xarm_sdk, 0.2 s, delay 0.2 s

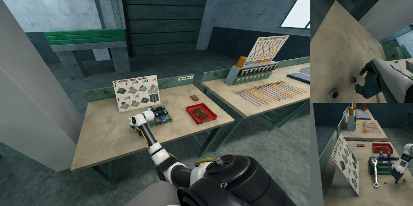R 556 -191 890, 17 -17 -97, 70 71 0, 17, tips 15 24 124, 15 69 125, 6 43 74, -10 40 66, -21 39 59. Base. Camera 63 -48 1568, 65 -41 -65, -53 -85 0
arm.set_servo_cartesian([556.2, -190.6, 890.3, 179.9, 14.0, 135.5])
arm.set_gripper_position(150)
arm.move_thumb(14.6, 24.3, 124.1)
arm.move_index(15.5, 69.1, 125.4)
arm.move_middle(6.4, 43.4, 74.4)
arm.move_ring(-10.2, 40.5, 66.2)
arm.move_little(-21.2, 39.3, 59.4)
base.move(0.0, 0.0, 0.0)

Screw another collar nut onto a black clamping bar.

arm.set_servo_cartesian([555.4, -191.6, 867.2, 179.9, 14.0, 135.4])
arm.move_thumb(14.2, 24.0, 124.1)
arm.move_index(15.5, 69.1, 125.5)
arm.move_middle(6.4, 43.7, 73.8)
arm.move_little(-21.6, 39.4, 58.9)
base.move(0.0, 0.1, 0.0)
